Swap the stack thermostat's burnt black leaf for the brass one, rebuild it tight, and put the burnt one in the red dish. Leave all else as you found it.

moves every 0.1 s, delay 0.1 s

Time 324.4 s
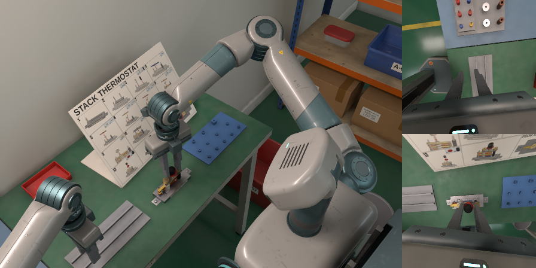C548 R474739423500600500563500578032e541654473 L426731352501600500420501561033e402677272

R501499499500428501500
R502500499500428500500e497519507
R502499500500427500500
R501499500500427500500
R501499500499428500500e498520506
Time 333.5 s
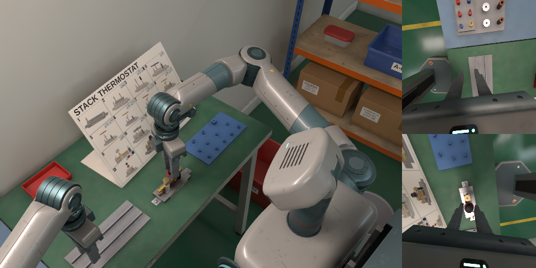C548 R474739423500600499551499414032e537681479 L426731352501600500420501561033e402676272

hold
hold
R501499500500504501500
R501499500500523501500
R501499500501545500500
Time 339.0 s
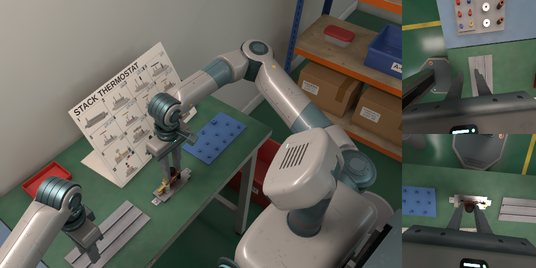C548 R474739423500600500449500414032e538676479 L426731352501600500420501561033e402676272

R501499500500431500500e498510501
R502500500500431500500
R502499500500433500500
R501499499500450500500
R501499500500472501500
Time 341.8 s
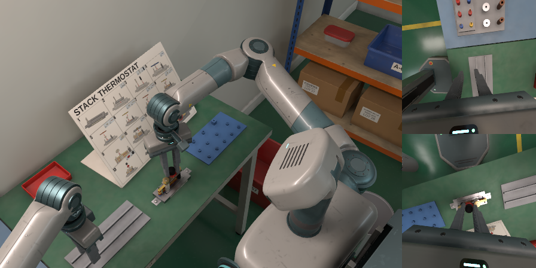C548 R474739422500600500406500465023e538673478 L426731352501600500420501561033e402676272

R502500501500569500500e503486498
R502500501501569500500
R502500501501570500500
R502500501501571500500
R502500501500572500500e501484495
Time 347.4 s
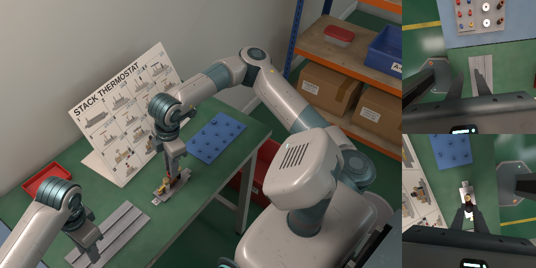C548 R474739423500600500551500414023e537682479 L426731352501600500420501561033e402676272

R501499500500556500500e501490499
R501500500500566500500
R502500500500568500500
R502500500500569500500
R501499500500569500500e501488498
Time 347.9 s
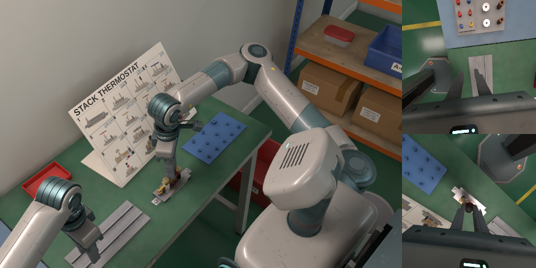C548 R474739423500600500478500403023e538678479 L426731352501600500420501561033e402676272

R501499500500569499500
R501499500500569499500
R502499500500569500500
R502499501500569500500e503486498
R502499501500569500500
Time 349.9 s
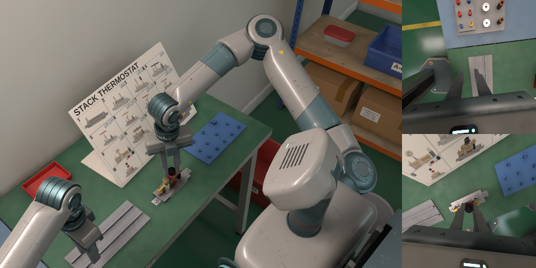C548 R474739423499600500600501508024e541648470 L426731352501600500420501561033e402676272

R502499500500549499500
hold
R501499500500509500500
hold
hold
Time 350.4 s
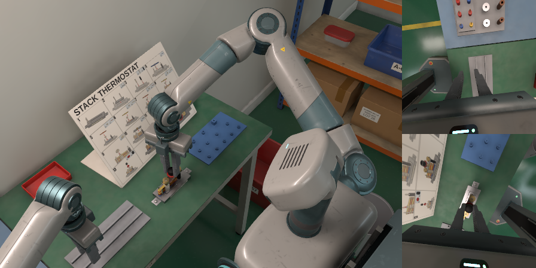C548 R474739423500600500589500455022e541643467 L426731352501600500420501561033e402677272

R501499500500500500513
hold
hold
hold
R502498500
R502491500
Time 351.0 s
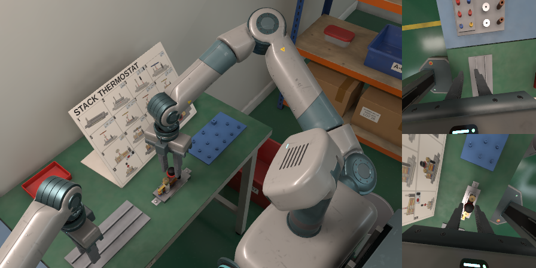C548 R474739423500600499589500455035e541643467 L426731352501600500420501561033e402677272

R504481501500499500504
R511470505500496500500
R520463511500492500509
R534465518500487500500
R544470525500484500508
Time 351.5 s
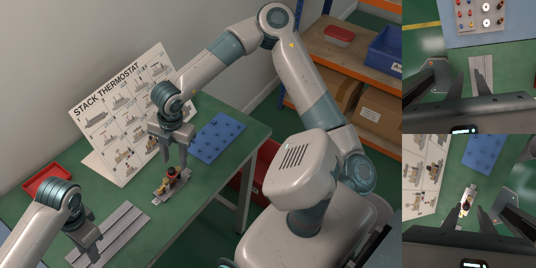C548 R478729425500600500592500460048e547639467 L426731352501600500420501561033e402677272

R549476527500482500500
R546479526500482500503
R536484520500486500500
R525489513500490499500
R515493508
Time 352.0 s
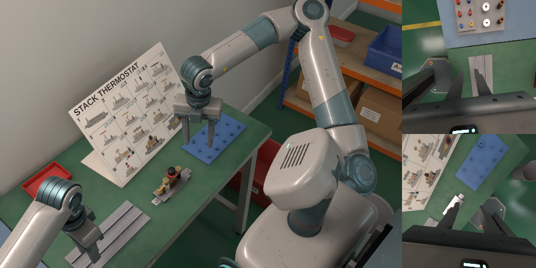C548 R496720436499600499599501484059e569639476 L427731352501600500420501561033e402677272

R509496504501497499500
R505498502
R503499501500499500500
hold
hold
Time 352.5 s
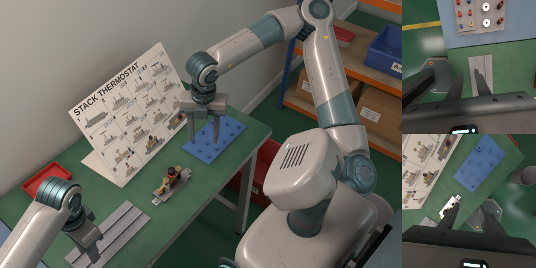C548 R499718438500600500599500488059e574640477 L426731352501600500420501561033e402677272

hold
hold
hold
hold
hold
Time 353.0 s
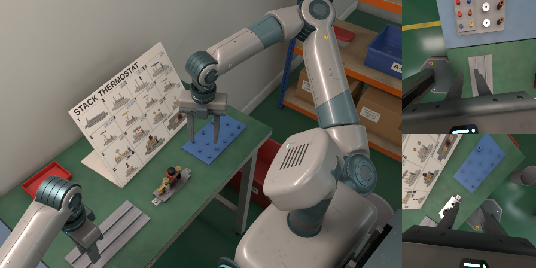C548 R499718438500600500599500488059e574640477 L426731352501600500420501561033e402677272

hold
hold
hold
hold
hold
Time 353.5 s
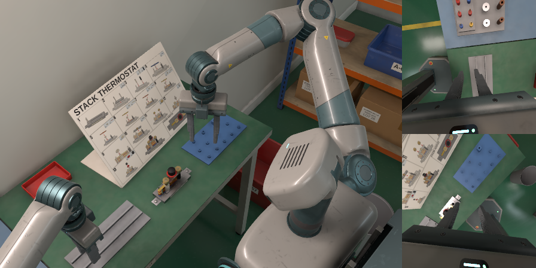C548 R499718438500600500599500488059e574640477 L426731352501600500420501561033e402677272

done
